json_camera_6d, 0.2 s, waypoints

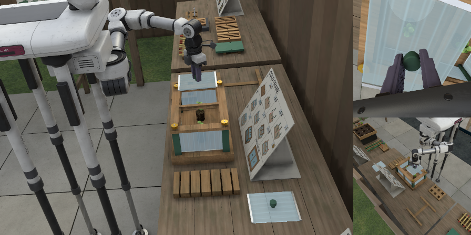R 89 -176 1638, 12 82 57, 48 45 -75, 22. Base. Camera 1058, -11 -82 -56
{"arm": {"position": [0.089, -0.176, 1.638], "rotation": [0.870, -0.361, 0.335, 0.478, 0.452, -0.753], "gripper": 0.022}, "base": [0.000, 0.000, 0.000]}

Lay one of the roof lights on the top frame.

{"arm": {"position": [0.093, -0.157, 1.652], "rotation": [0.870, -0.361, 0.335, 0.478, 0.452, -0.753], "gripper": 0.000}, "base": [0.000, 0.000, 0.000]}
